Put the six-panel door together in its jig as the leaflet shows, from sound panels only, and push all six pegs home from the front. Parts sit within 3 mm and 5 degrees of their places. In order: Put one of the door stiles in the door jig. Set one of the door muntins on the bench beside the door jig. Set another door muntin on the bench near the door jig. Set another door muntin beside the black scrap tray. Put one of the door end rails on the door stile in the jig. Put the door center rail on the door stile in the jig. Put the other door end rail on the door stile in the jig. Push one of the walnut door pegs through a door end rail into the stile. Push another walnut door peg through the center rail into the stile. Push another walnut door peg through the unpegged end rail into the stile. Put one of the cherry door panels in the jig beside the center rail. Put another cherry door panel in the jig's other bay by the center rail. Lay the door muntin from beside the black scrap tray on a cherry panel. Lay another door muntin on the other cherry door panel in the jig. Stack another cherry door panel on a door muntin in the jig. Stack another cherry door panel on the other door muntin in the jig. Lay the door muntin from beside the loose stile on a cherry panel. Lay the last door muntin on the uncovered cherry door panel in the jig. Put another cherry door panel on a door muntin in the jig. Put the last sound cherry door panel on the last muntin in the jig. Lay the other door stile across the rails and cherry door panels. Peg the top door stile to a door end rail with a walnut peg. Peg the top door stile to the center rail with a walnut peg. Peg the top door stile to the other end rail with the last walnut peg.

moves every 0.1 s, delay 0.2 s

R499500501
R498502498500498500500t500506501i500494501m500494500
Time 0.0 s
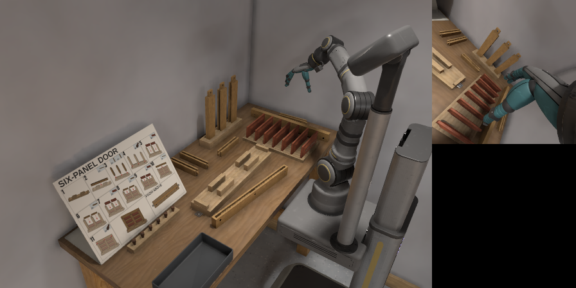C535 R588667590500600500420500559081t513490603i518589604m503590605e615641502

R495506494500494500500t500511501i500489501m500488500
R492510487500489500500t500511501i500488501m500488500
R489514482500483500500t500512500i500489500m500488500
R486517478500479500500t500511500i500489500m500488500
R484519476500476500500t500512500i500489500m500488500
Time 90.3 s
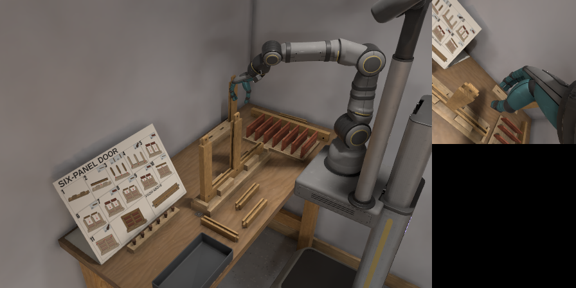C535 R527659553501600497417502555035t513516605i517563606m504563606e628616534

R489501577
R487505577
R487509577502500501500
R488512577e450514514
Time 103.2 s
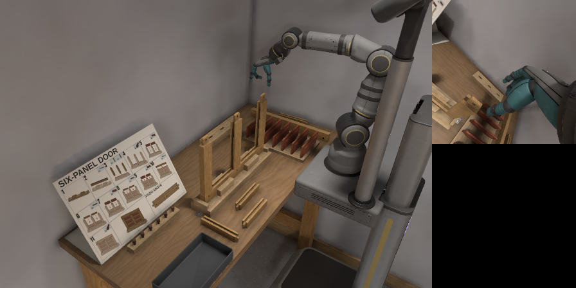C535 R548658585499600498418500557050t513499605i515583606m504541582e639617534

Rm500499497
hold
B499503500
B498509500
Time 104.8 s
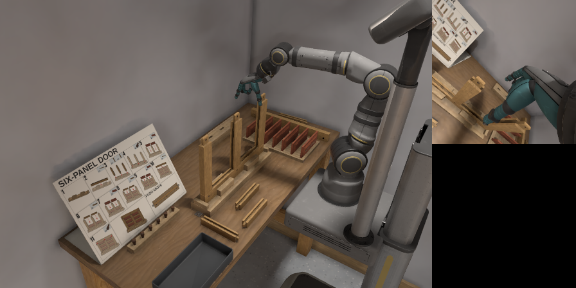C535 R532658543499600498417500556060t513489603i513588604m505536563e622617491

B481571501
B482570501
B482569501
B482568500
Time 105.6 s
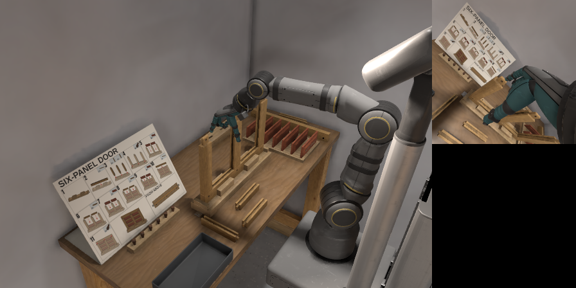C535 R509658485499600498417500556060t513489603i513588604m505536563e600617434

B487546500
B489540500
B491533500
B493526501
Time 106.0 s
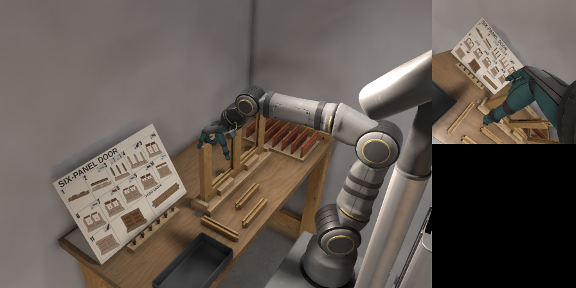C535 R501658463499600498417500556060t513489603i513588604m505536563e592617413

B495519501
B497511500
hold
hold
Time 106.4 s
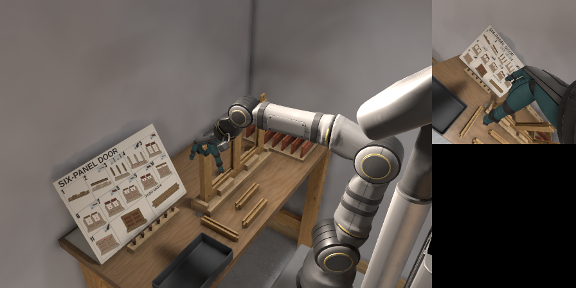C535 R496658452499600498417500556060t513489603i513588604m505536563e588617401

hold
hold
hold
hold
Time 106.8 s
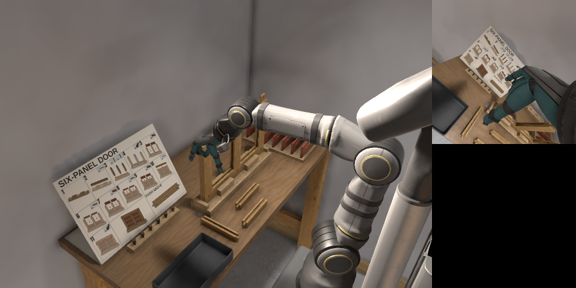C535 R496658452499600498417500556060t513489603i513588604m505536563e587617401

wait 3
R499501502t500502501i499499500
R495507506t500511501i499494501
R489515512t500517501i499489501
R481525519502499499500i500489500
R474534525505497498500t500511500
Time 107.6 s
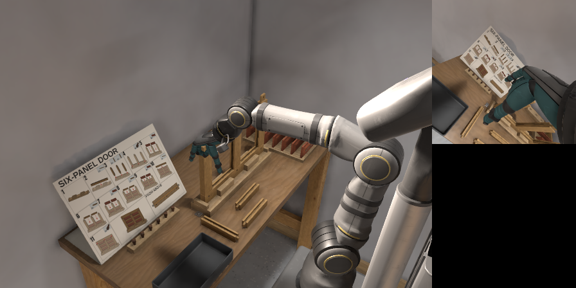C535 R496658452499600498417500556059t513490603i513586605m505536563e587617401

R468541530509494497500t500512500i500493499
R464546533512492496500t500513500i500490500
R463550534515490495500t500512500i500488500
R463552534518489495500t500509500i500488500
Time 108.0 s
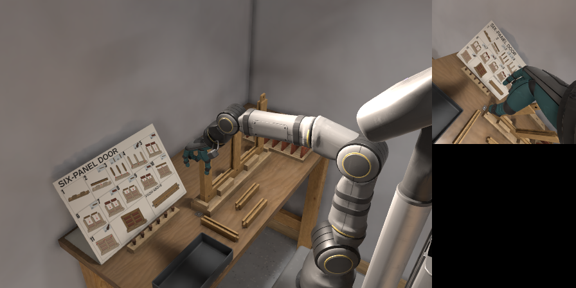C535 R489668458501600502416500554033t513509604i513573605m505536563e577616402

R465554534519488494500t500499500i500498500
R468557533520487494500t501505499i501494499m500500499
R472559532520486494500t500502500i500496500m500501500
R475562531520486494500t500503499i500495499m500500499
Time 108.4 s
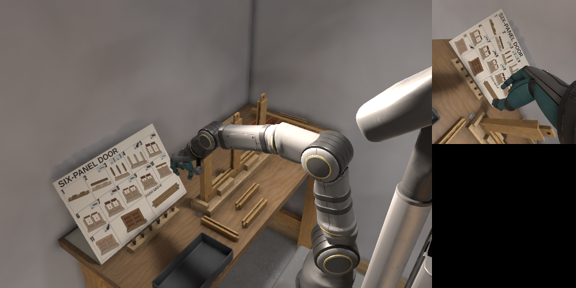C535 R479681468505599516411497545016t513520605i513561605m505536563e560618404

R479563531520486494500t500499500i500499500m500500501
R482564530520487494500t500501500i500498500m500499500
R486565529519488494500t500506499i500494499m500500499
R488563528518488495500t500499500i499500500m500501500
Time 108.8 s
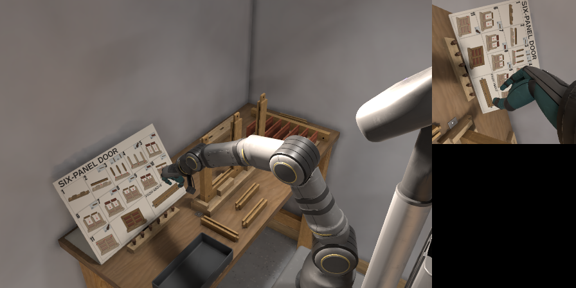C535 R470701480509591540404496529012t513522604i513557605m505537562e545625409

R490557525515489496500t500504499i500496499m500500499
R493549521512491497500t500498501i500503501m500500501
R495538514508494498500
R497528509505496499500
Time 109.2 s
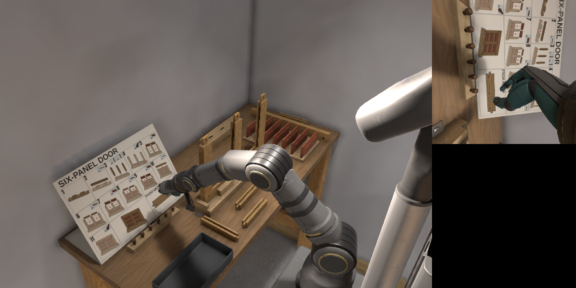C535 R465720489508581558401498517009t513524604i513555605m505537562e533635416

R499517505
hold
hold
hold
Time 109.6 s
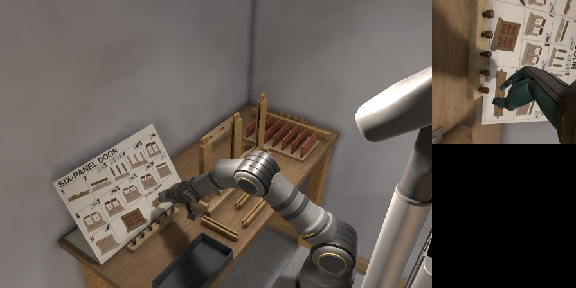C535 R464731493507577564401500511011t513523605i513556606m505536562e528641419

hold
R501505498
R501511495500500499500
R501515495
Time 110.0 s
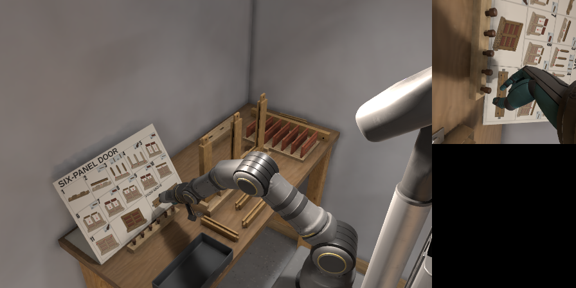C535 R464731493506577564401499511011t513523605i513556606m505536562e528642420

R501516497
R501511499
hold
hold
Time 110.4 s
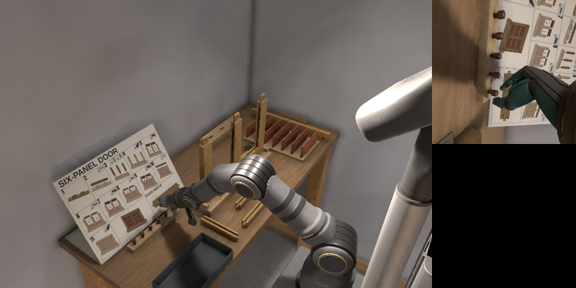C535 R464736492507577564401500511011t513523605i513556606m505536562e526644419

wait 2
Rt500506500i500494500
hold
Ri500494500
Rt500505500i501494500
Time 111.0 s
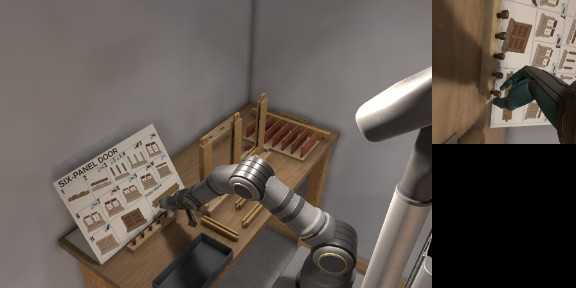C535 R464737492507577564401500511010t513524605i513556606m505536562e525645419

Rt500505500i501494500
Rt500503499i501496499
Rt501507497i501492496m500500498
Rt501512495i502488494m500500497
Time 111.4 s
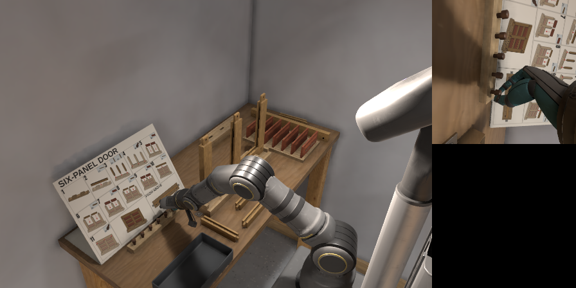C535 R464737492507577564401500511002t513528605i513550606m505536562e525645419

R500497500t501513495
R500491500i502489496m500500497
R500485499500501501500t502511496i501491497m500500497
R500479498t502507498
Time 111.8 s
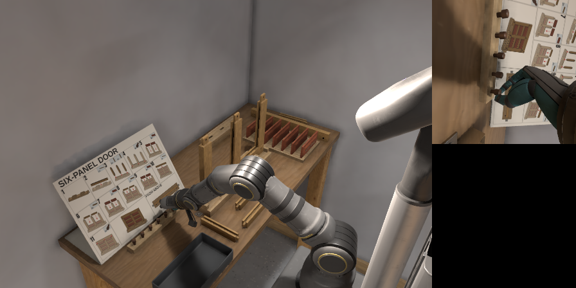C535 R465737492507577564401500511000t512530604i514547604m505537560e525645419

R502476499498504504500t502503499i501495498m500500497
R503475499496508508500t502505499i501494498
R507477497494512512500t501499502i500501502m500500505
R511480494493515515500t500499502
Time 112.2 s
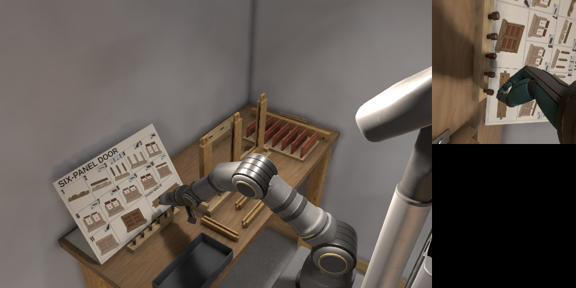C535 R464731492507577564401499512000t512535602i514543603m506537557e527642418

R515484492493516517500t500501501i500499501
R518489490493517518500t500503500
R517493491493515516500t501505498i501495498
R512496494495510511500t502509496i502490496m500500498
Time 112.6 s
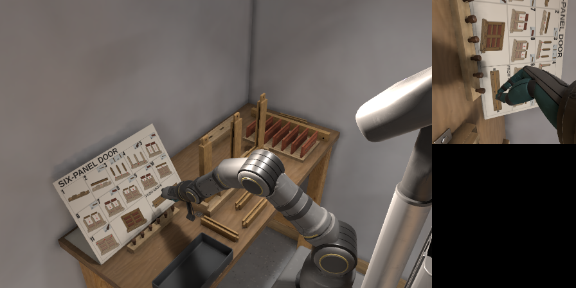C535 R467725490504582558404486526000t512534604i514545606m506537561e530637415

Rt501507497i501492497m500500497
R503500500t501503499i500496499
Rm500500497
Ri501497499
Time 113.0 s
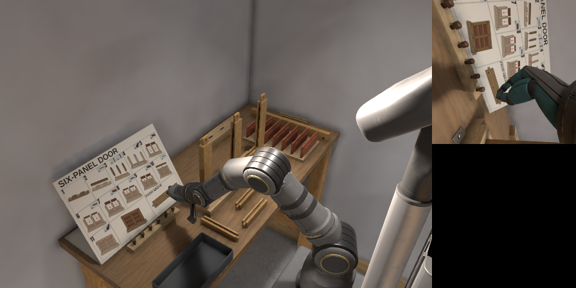C535 R471723487499585553411475539000t512535604i515543605m506537560e533634413

R500500501t501502499i501497499
R498502502501498497500t501498500i500502500m500500501
R495504504502495495500t501492500i499509500m500500503
R491506506504491491500t500488500i498514500m500500505
R489508507505489488500i499512500
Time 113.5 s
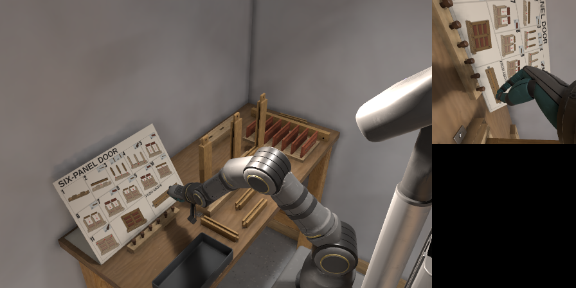C535 R471723487499585552412474539000t512534604i515543605m506537557e533634413

R487509508506486486500i499507500
R488510508507485485500
R489511507507486485500
R491512506506487487500
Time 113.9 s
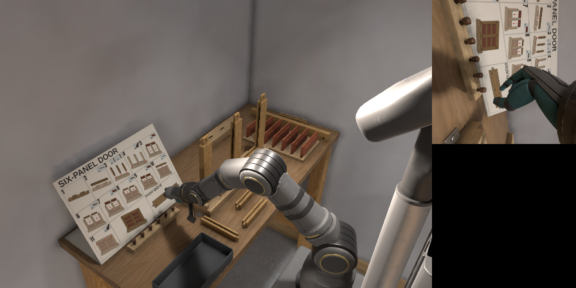C535 R468726489503582557406484528011t512523604i513556605m506537562e530637414

R494513504505490490500
R497512502503493493500
R499509501
hold
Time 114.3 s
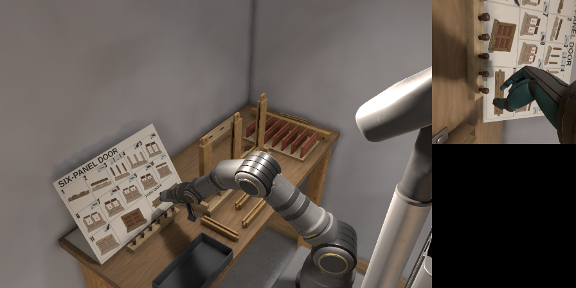C535 R465729491506578563401497514012t512522604i513557605m506537562e528640417

hold
Rt500501500
hold
hold
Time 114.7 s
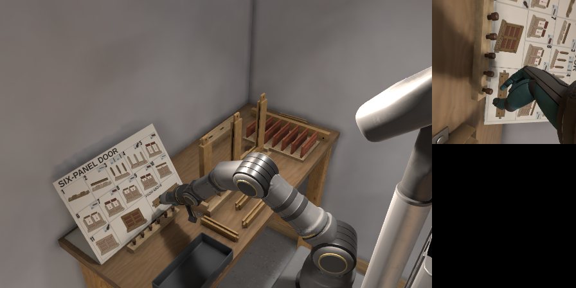C535 R465732492507577564401500511012t512522604i513557605m506537562e527641418

R500505501
R500511501
R500515501
R500515500
R500510500
hold
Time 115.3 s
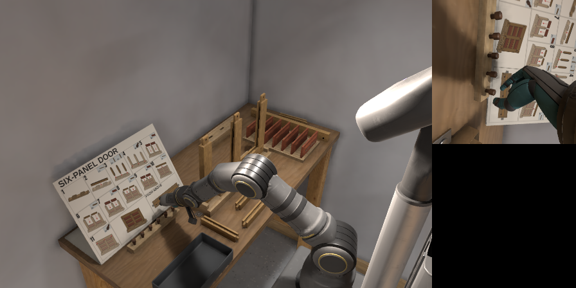C535 R465733492507577564401500511011t512523604i513557605m506537562e526643419

hold
hold
hold
Rt500503500i500496500
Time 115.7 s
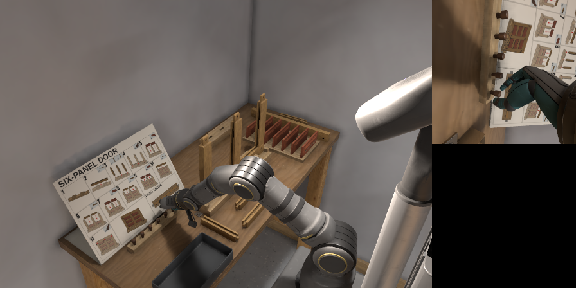C535 R464737492507577564401500511011t512523604i513557605m506537562e525645419

hold
Ri500496500
Rt500503500i500496500
Ri500496500
Rt500503500i500496500
Ri501495500
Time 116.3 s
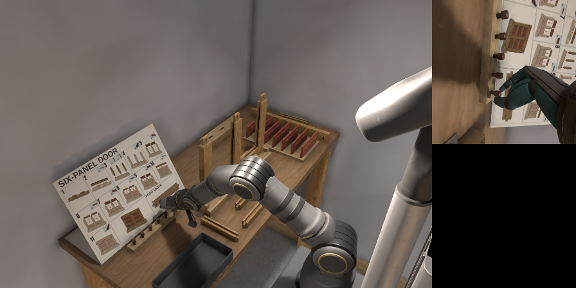C535 R464737492507577564401500511006t513526604i513552605m506537562e525645419

Rt500501500i500497499
Rt500505499i501493498m500500499
Rt501510497i502490496m500500497
R500497501t501512496i502489496
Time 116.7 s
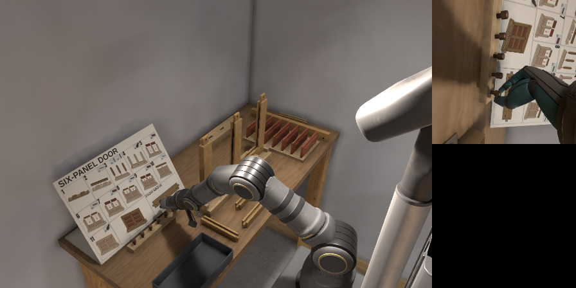C535 R464737492507577564401500511004t513527604i513550606m506537562e525645419

R501491501t501513496i502489496m500500497
R501485501500501500500m500500497
R501479500499501501500
R502476499498504504500m500500497
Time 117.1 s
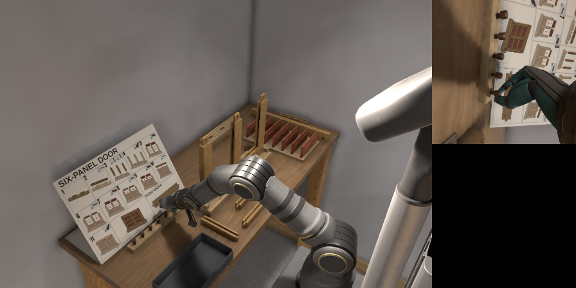C535 R464736492507577564401500511002t513528604i514548605m506537560e525644419

R504476498496508508500
R508479497495512512500
R513483494494515515500m500500498
R517487492493516517500
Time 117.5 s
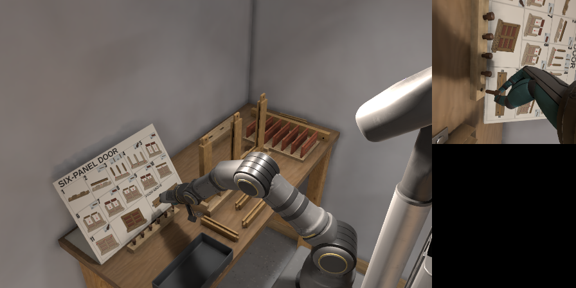C535 R465729491506578562401497514002t512528604i514548605m506537556e528640417

R520492491492517518500
R521495491492517518500t502512497m500500498
R521498492492517518500
R520499492492517518500
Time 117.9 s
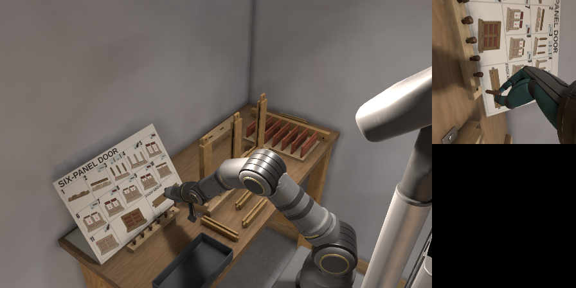C535 R468725489503582557405484528002t512528604i514548605m506537555e531636414

R521501493492517518500
R521501493492517518500
R521502494492517518500
R521502495493517518500
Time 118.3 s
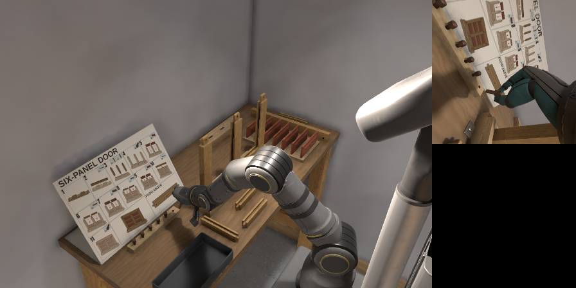C535 R475725486495587549419468549002t513528604i514548605m506537553e534633412

R520502495493517518500
R521502496492517518500
R521502497492517518500
R521502497492517518500
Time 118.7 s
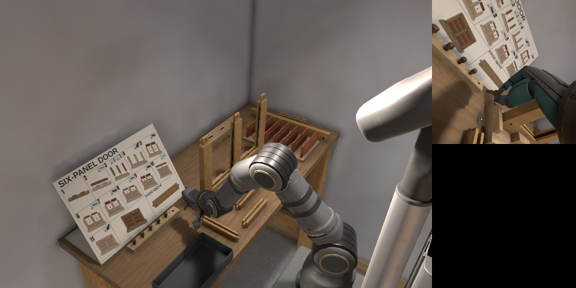C535 R481725484487589544434459563002t513528604i514548605m506537553e536631413

R521501498492517518500
R521501499492517518500
R521500500492517518500
R521500502492517518500
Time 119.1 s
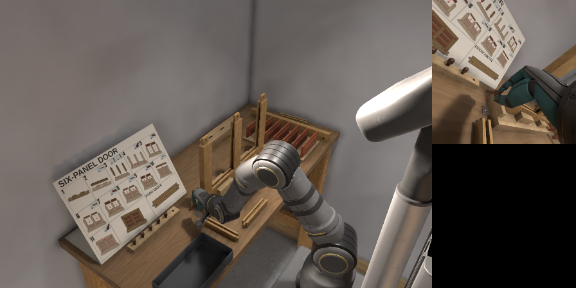C535 R487726482476588540459453578002t513528604i514548605m506537553e538630413

R521500503492517518500
R520500504492517518500
R521499506492517517500
R520499507492517517500
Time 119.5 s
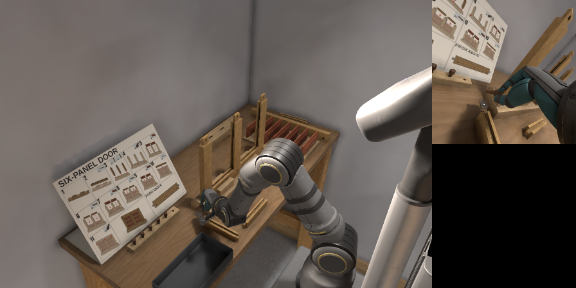C535 R493726482465586538483455588002t513528604i514548605m506537553e540629414

R520498508492517518500
R520499510493517518500
R519500511493517518500
R519503512493517518500
